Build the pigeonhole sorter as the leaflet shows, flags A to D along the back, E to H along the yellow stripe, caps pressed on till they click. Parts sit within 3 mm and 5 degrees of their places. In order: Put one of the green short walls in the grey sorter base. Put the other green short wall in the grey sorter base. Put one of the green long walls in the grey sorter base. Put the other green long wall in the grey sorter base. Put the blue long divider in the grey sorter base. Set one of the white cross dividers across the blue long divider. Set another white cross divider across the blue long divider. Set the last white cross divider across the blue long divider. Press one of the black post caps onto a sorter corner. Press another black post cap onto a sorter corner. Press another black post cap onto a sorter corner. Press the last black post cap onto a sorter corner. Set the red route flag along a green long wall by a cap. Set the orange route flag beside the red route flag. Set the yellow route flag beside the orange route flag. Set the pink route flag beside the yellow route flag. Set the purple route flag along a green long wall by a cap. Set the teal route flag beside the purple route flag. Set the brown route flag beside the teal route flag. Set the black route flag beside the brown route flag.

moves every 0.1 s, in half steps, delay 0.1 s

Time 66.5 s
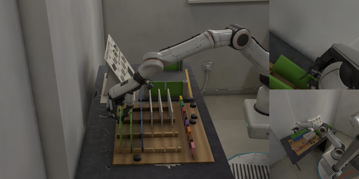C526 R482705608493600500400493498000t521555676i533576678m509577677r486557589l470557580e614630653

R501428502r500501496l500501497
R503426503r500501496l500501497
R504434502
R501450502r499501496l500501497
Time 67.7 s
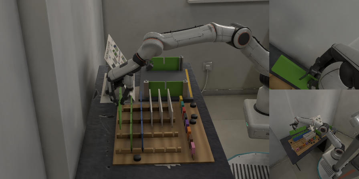C526 R482686608494600500400494498000t521555676i533576678m509577677r486560579l469559572e615629653

R511494543501502502500
R517490568501502502500
R523492586503502500500
R525492601
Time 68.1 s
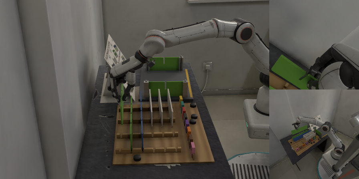C526 R484685619493600501400493499000t521555676i533576678m509577677r486560579l469559572e619625657

R529492605503502500500
R527490607504502499500
R529490608
R527492607504502499500
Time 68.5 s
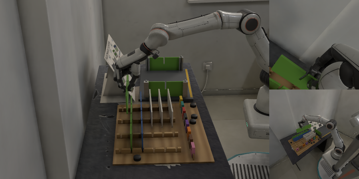C526 R490684644493600503400493500000t521555676i533576678m509577677r486560579l469559572e629615668

R527492607
R527492607504502499500
R527490607504502499500
R529490608504502499500
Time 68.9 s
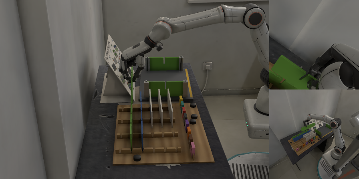C526 R495683664493600505400493501000t521555676i533576678m509577677r486560579l469559572e635612673

R529492608504502499500
R526492605504502499500
R526492605504502499500
R527492607504502499500
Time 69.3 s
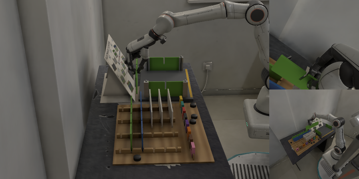C526 R500682688493600507400493502000t521555676i533576678m509577677r486560579l469559572e640610678

R527492607504502499500
R527492607506502500500
R527492604
R527494604504504499500
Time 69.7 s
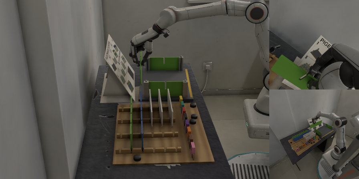C526 R505681711493599509400493502000t521555676i533576678m509577677r486560579l469559572e643609683

R527496604504504499500
R525502592
R519508576503502500500
R514516552
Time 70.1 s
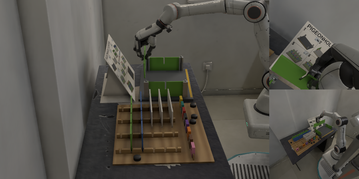C526 R511681734493599511400493504000t521555676i533576678m509577677r486560579l469559572e643610689

R509520529
R506512510503500500500
hold
R502496499
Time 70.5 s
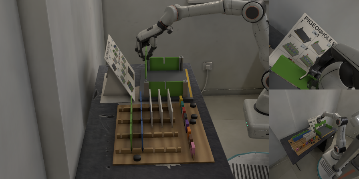C526 R512684738493599511400493504000t521555676i533576678m509577678r486560579l469559572e642610691

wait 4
R502498499
hold
hold
hold
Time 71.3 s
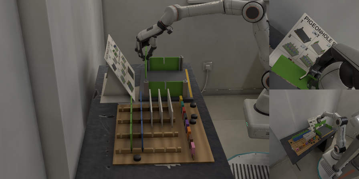C526 R512684737493599512400493504000t521555676i533576678m509577678r486560579l469559572e642610690

R503508497503500500500
R506518498506502500500
R506524498
R503520500
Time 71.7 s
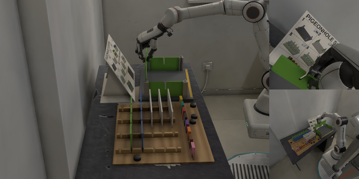C526 R512687737493599514400493505000t521555676i533576678m509577678r486560579l469559572e643610690

R502512499
hold
hold
hold
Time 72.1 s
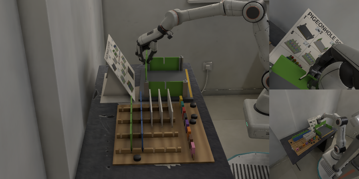C526 R512690737493599514400493505000t521555676i533576678m509577678r486560579l469559572e643610690

R503502503497500500500
R504506505494502502500
R502506506493502501500
R502504506493500501500
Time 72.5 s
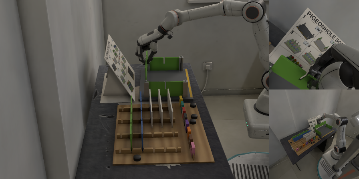C526 R512691738493599511400492506000t521555676i533576678m509577678r486560579l469559572e642610690

hold
hold
hold
R502508499
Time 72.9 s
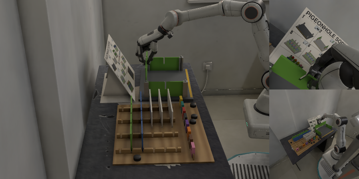C526 R512691738493599509400492506000t521555676i533576678m509577678r486560579l469559572e642611691

R503520497501500502500
R503532497
R502534499
R503530500
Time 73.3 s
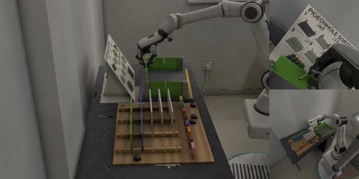C526 R512697738492599509401492506000t521555676i533576678m509577678r486560579l469559572e641611692

R503520497
R502514496
hold
hold
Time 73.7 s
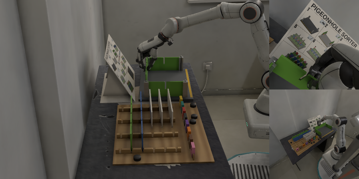C526 R512701738492599509401492506000t521555676i533575678m509577678r486560579l469559572e640611692

R502510499
R503526497
R503536500
R503536500
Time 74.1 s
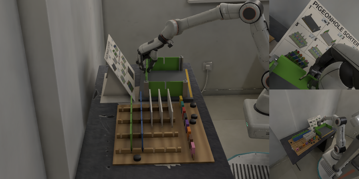C526 R512705738492599509401492506000t521555676i533575678m509577678r486560579l469559572e640612692

R502532499
R502522499t505526489i498487495
R502512499
hold
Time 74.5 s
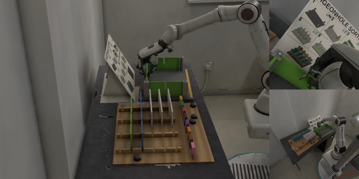C526 R512711738492599509401492506000t521555676i534575678m509577677r486560579l469559572e638613693

hold
Rt502514496i498494498m499494498
R502496499t500500501i499500500m500499500
Rt500499500i500501500m500501500
R503494500t500499499i500501499m500502499
R503480500t500499499i500502499m500502499
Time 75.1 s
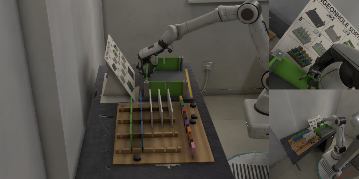C526 R512711738492599509401492506003t521553677i534577678m509578678r486560579l469559572e638613693

R502460499t500498500i500503500m500502500
R500438484t500493500i500510500m500507500r500500504l501498505
R497428466i500508500r500498505l500498504
R491442436499498498500t500496500m500505500r500497510l501497508
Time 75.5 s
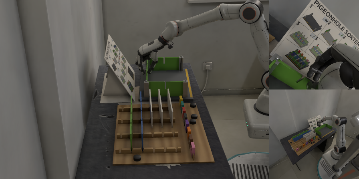C526 R512703737492599509401491506011t521549676i534581678m509582677r486560580l469559573e640611692

R487466410t500500501m500502501l500499505
R484486394497498500500r500500505
R484494394497498500500r500500503l501500502
R484498394497498500500r500500503l501499504
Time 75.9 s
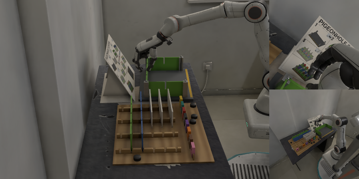C526 R510695719492599508400492505020t521546677i534587678m509587678r486557590l469556580e643609686

R486498393497498500500
R487498391497496500500r500500502
R487498394497496500500
R484498394
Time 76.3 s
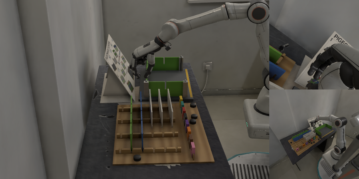C526 R506695696493599507400492504019t521546677i534587678m509587678r486557593l470555584e644609681

R485498396497498500500
R487498394496498501500
R485496396496498501500
R486498393496496501500
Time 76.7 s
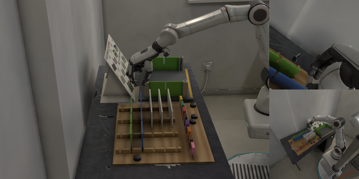C526 R502695670493600505400493503019t521546677i534587678m509587678r486557594l470555584e640610674

R485498396497496500500
R487498397497498500500
R485496396496498501500
R487498394
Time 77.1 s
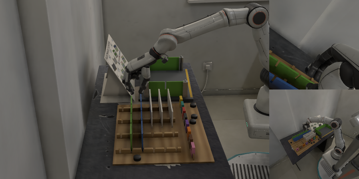C526 R499695650493600504400493501019t521546677i534587678m509587678r486557594l470555584e637611670

R487498397497498500500
R485498396497496500500
R487502397496496501500
R489506406
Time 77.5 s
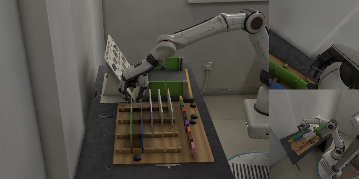C526 R496695624494600502400494499019t521546677i534587678m509587678r486557594l470555584e629617660

R489512421497498500500
R493518447
R497522473
R501512492
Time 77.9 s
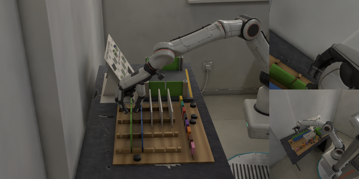C526 R494698609494600501400494498019t521546677i534587678m509587678r486557594l470555584e624621655

hold
hold
R503498503498500501500
hold
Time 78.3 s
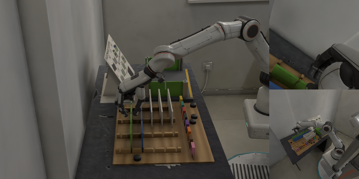C526 R493700608494600501400494498019t521546677i534587678m509587678r486557594l470555584e624621655

hold
R501496502
hold
R501506502
R503520503
R505534503
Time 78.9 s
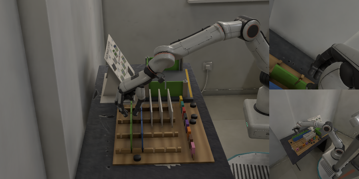C526 R493701608493600500400493498019t521546677i534587678m509587678r486557594l470555584e624621655

R504542502
R503540500t500506500i500496501m500494500
R501532502
R503516503t500506500i500495500m500494500
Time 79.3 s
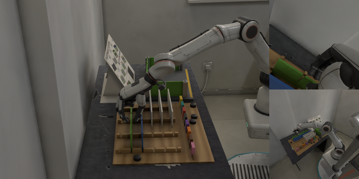C526 R494709608494600500400494498017t521548677i534586678m509585678r486557594l470555584e623622654

R503506503t500506500i500493500m500494500
R501498502t500505500i500493500m500494500
Rt500501499i500493499m500499499
R501492502t501507497i499497498m499497498r500500499
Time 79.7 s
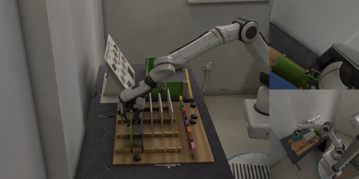C526 R494712608493600500400493498003t521554678i534578679m510578679r486557594l470555584e622623654

R501480502t502518494i498494497m499492496r500500496l501501497
R501464502t503528489i497490495m499488494l501501496
R503456500t503528489i497488495m499487493r500500496
R503446500r500500496l501501496
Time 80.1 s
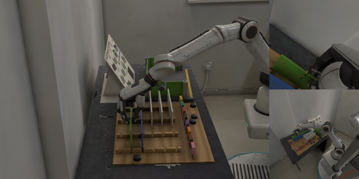C526 R493707608493600500400493498000t521556676i534577678m509578678r486557590l470556581e623622655

R501432502i497487495r500500496
R503424503r500501496l500501497
R503428503r500501496l500501497
R501444502
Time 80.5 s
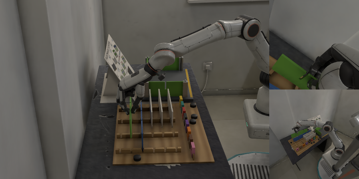C526 R494693608493600500400493498000t521556676i534577678m509577678r486558585l470557577e625620655

R501458502r499501496l500501497
R504476502
R503486500
Ri497488495r500502498l500501498
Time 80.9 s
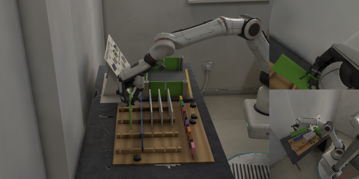C526 R494686608493600500400493498000t521556676i534577678m509577678r486559581l469559574e626620656

R501498502
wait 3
R503496503
hold
R503496503
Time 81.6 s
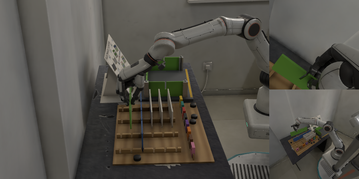C526 R494686608494600500400494498000t521556676i534577678m509577678r486560579l469560572e626620656

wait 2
R512486516
R523476533
R540474555501500502500
R555484572503502500500
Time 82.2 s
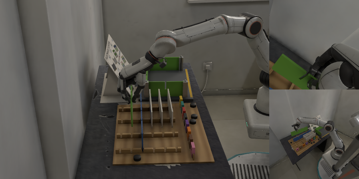C526 R496684611493600500400493498000t521556676i534577678m509577678r486560579l469560572e628618658

R564490585504502499500
R568494589
R569496591504502499500
R566496591506502498500
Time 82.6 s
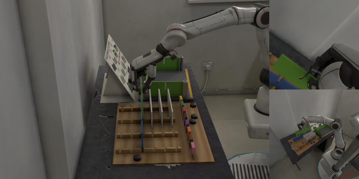C526 R508682629492600502400492499000t521556676i534577678m509577678r486560579l469560572e644609666

R568494592
R568494592505502496500
R566494591506502498500
R568496592
